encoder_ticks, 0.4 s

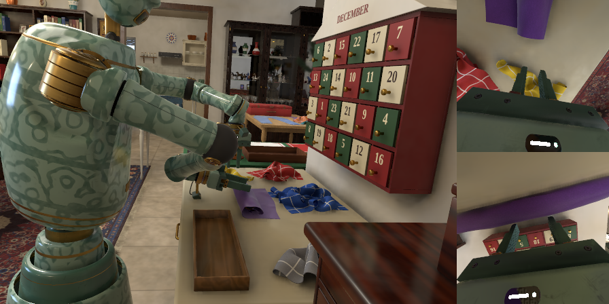R joints 84 -5 -121 99 47 -136 -10, 519 57 803, 97 1 -24, -1 100 0, 60. L joints 98 53 -96 111 112 -97 -2, 504 242 818, 0 -1 -100, -100 1 0, 24. Torso joints 224. Base. Camera 342 -908 1118, 12 97 -21, 99 -11 6
2999,1993,673,3178,2583,502,1939,60,3162,2647,958,3306,3327,946,2021,24,224,0,0,2048

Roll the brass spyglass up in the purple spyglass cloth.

3013,1989,661,3162,2576,550,1925,60,3161,2647,958,3304,3327,946,2020,24,224,0,0,2048
